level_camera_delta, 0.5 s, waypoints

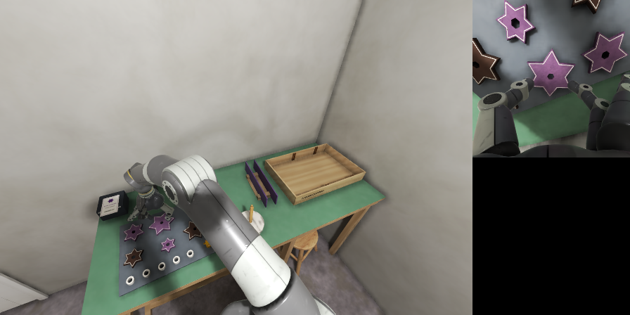R -374 785 510, 1 100 0, -100 1 7, 65, tips 0 -45 176, 30 125 157, 0 43 178, -30 125 157. Base. Camera 854, 0 63 78, 100 0 0

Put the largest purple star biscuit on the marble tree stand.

R499525500500500501501t500499500i500500500m500500500r500500500 B500500500
